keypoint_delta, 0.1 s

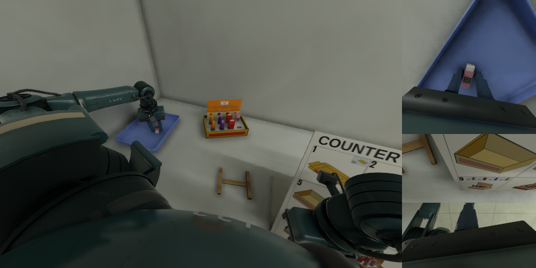R 211 372 51, 0 100 -1, 99 0 -16, 0. L -222 444 504, -2 100 8, -99 0 -17, 31. Base. Head 42 44. Camera 463, 0 69 72, 100 0 0

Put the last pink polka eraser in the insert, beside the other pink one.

R500500500496500501505500499 L493500541512497434512497434 B500500500 E499500
